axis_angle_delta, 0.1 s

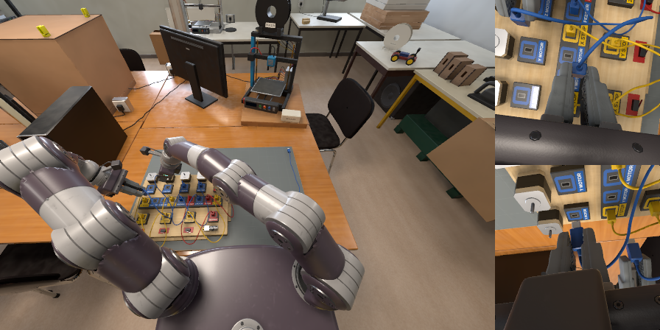R 440 339 161, 6 53 -85, -100 -1 -7, 14. L 372 411 165, 4 -55 -83, -100 1 -5, 14. Base. Camera 18 1 764, 62 -2 -79, -3 -100 0

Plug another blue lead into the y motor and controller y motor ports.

right position: 1.2 0.8 -3.7; rotation: 0.78 0.62 0.01 6.1; gripper: 0.0
left position: 1.1 0.5 -3.7; rotation: -0.78 0.61 0.12 2.9; gripper: 0.0
base: 0.0 0.0 0.0
